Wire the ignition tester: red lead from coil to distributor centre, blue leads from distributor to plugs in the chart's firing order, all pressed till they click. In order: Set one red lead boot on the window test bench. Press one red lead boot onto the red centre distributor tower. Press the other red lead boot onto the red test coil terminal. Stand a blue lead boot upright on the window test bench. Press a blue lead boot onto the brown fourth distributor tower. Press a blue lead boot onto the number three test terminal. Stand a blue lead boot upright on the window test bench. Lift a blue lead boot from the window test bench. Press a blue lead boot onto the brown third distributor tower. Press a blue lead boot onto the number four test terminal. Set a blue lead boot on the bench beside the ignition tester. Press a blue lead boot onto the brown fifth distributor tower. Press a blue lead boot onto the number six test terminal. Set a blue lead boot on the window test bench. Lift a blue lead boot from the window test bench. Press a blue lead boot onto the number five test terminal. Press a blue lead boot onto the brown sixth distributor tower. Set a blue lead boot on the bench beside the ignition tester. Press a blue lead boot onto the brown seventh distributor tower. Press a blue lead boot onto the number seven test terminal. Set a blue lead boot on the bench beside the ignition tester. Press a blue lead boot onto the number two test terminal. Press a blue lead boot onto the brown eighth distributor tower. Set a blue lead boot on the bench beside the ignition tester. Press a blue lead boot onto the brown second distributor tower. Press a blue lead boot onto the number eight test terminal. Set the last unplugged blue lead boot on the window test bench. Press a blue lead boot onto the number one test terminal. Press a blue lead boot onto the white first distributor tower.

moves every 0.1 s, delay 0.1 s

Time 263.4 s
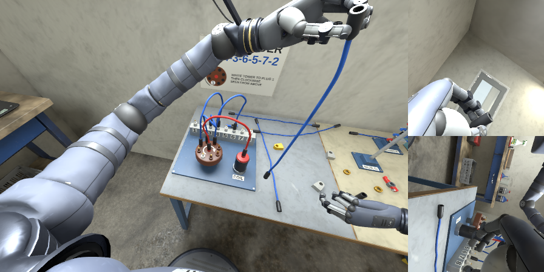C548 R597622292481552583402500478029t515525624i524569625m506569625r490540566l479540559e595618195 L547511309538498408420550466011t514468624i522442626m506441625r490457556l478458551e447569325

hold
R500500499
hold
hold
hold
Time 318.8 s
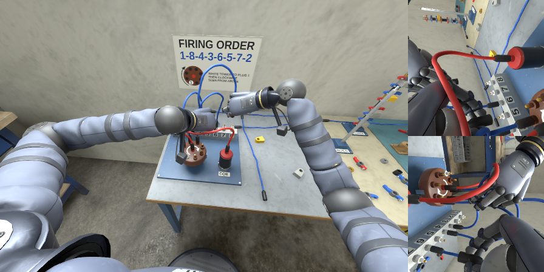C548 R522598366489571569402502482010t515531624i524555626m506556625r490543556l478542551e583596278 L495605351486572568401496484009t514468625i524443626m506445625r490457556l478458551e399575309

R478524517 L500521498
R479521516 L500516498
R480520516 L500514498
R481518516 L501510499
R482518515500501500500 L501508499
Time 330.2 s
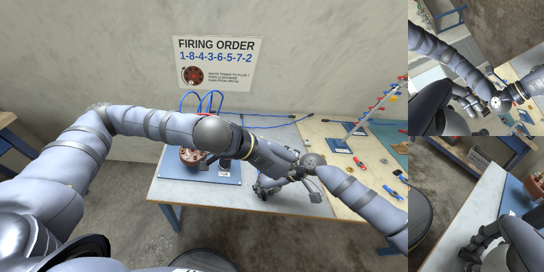C548 R557654307499600493400500510014t515530625i524559626m506559626r490540566l478539560e617595243 L547582305568539562443475578026t515474624i524432626m506433625r490460566l479461560e431568324

Rt502520494i498493497m499494497r500500497l501500497
Rt502524491i498489496m499490495
Rt502522492r500500497l501501497
R500500500r500500497l501501497
Ri498488495
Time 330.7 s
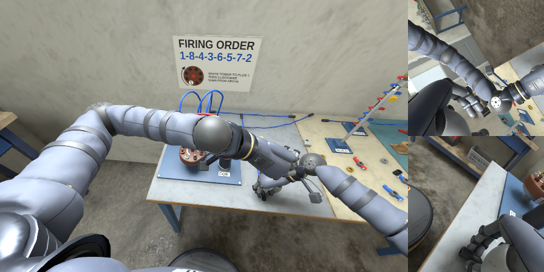C548 R557654307499600493400500510011t515533624i524559625m506559625r490540562l479540556e617595242 L547582305568539562443475578026t515474624i524432626m506433625r490460566l479461560e431568324

Rr500500497l500500498
hold
Ri498489496r500501497l500500498
hold
L500501500t500504500i500496500m500495500
R500496500499500500500r499501498l500501499 L499504500500501501500t500513500i500487500m500487500
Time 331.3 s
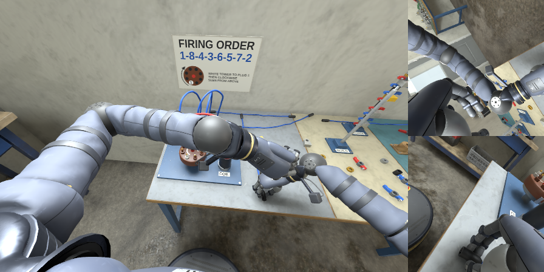C548 R557654307499600493400500510011t515533624i524559625m506559625r491541558l479540552e617595242 L547582305568539562443475578027t515474624i524432626m506432625r490460566l479461560e431569324

R500492501498501501500 L499507499499501502500t500519500i500481500m500481500
R500487503497501503500 L498510499498501503500
R501485503496501504500r500502499l500501499 L498512498498501503500
R501482504495502505500 L498514499499502503500
R501479506493502506500 L497515499498502503500
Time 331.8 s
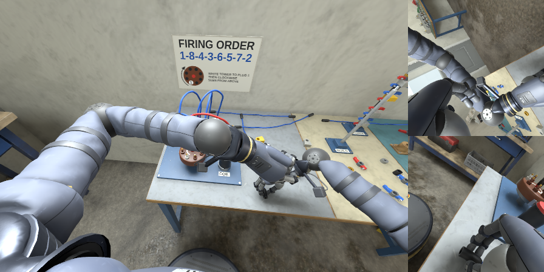C548 R557647308494599487401495512011t515533624i524559625m506559625r490543556l478542551e617593244 L546587304567544560446474580064t515493624i524413626m506413625r490460566l479461560e430569324

R501476507491502507500 L497514498498502503500
R501474508490503508500 L497515497498502503500
R502471510489504510500 L497516497498501504500
R502469511488505511500 L496516497499501504500
R502468513487506512500 L497513497499501502500
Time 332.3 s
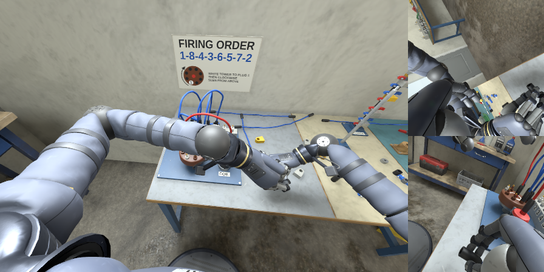C548 R558632312476592470404482520011t515533624i524559625m506559625r490543556l478542551e616591250 L544596302566550556450473582065t515493624i524413626m506413625r490460566l479461560e429571323

R502469514487507512500 L497509498499501501500
R502469515487507512500e496493513 L497507499
R502469515488508512500 L497506498
R502467516488508512500 L497505498
R502465517489509512500 L497505498
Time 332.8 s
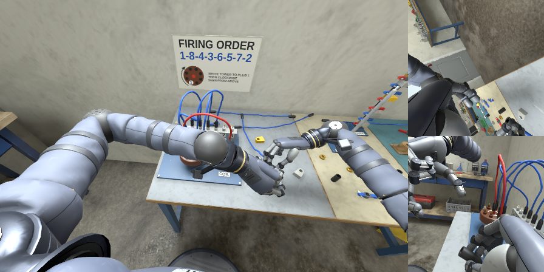C548 R558614320451575455414467539011t515533624i524559625m506559625r490543556l478542551e613589257 L543600301566551555451473583065t515493624i524413626m506413625r490460566l479461560e427573322

R502463519490510512500 L497505498
R502462520490511512500 L498504498
R501460520491511512500 L498504498
R502458520492511512500 L498504498
R502456522492511511500e500491506 L497504498
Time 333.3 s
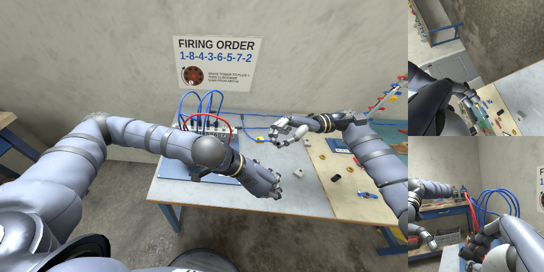C548 R558590332426551456435458563011t515533624i524559625m506559625r490543556l478542551e611587261 L541603300566551555451473583065t515493624i524413626m506413625r490460566l479461560e426575321

R501455522493511511500e501490506 L497504498
R500455522494511511500e501491506 L498504498
R500455522496511510500 L498504498
R501456521496511509500 L498504499
R501457520497510508500 L498503499
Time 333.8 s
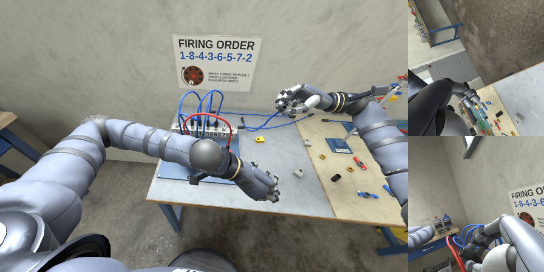C548 R558567343412534467455455577011t515533624i524559625m506559625r490543556l478542551e611582265 L540605300566551555451473583065t515493624i524413626m506413625r490460566l479461560e425577320

R500459519498509507500 L498503498
R500460519498509507500e494495509 L498503498
R500462518499508506500e494494508 L498503499
R499464516499508505500 L498503499
R499465514499508505500 L499503499
